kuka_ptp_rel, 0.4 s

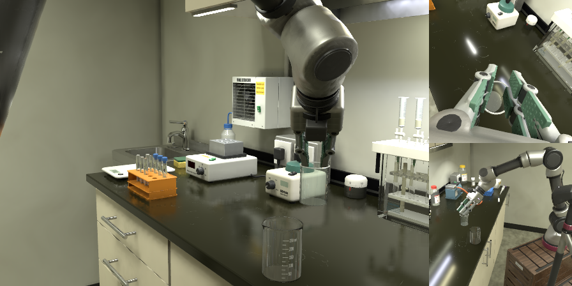R joints -58 14 100 44 33 117, 562 478 216, 0 71 -70, 100 0 0, 24. Camera 554 -319 353, -22 96 -16, 98 22 0

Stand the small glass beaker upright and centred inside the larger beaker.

PTP_REL {A1 -0.86, A2 -5.82, A3 8.27, A4 2.69, A5 -1.42, A6 -3.93}
